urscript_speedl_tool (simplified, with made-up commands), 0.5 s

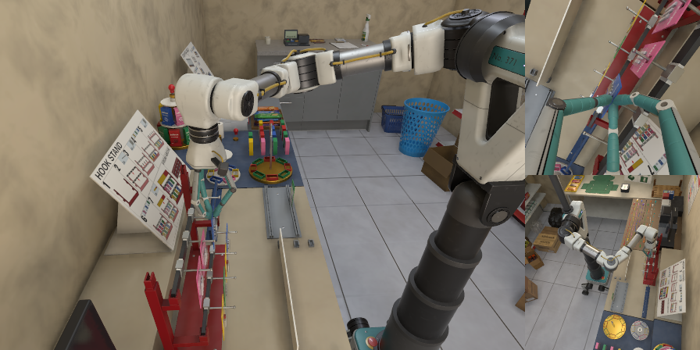R -123 485 569, -1 100 0, -100 -1 -5, 0, tips 0 -6 199, 5 4 199, -4 4 199. Base. Camera 760, 0 55 83, 100 0 0

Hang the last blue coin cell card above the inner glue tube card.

speedl(in_tool([0.001, 0.026, 0.004, 0.00, 0.00, 0.00]), a=5)
rq_move(251)
set_thumb([0.000, 0.000, 0.000])
set_index([0.000, 0.000, 0.000])
set_middle([0.000, 0.000, 0.000])
set_base([0.000, 0.000, 0.000])
